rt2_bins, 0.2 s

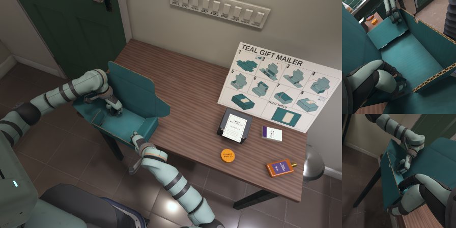R 424 -87 855, 5 23 -97, 68 70 21, 50, tips 13 9 105, 17 70 105, 4 74 105. L 542 96 813, -16 24 -96, -12 96 26, 0, tips 15 -33 103, 17 -43 103, 5 -42 102. Base. Camera 176 -320 1686, 46 17 -87, 37 -93 2

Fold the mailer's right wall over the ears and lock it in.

0 129 126 126 122 127 158 92 128 128 128 128 128 128 128 127 128 128 128 128 128 128 128 255 128 128 128 128 128 128 128 128 128 128 128 128
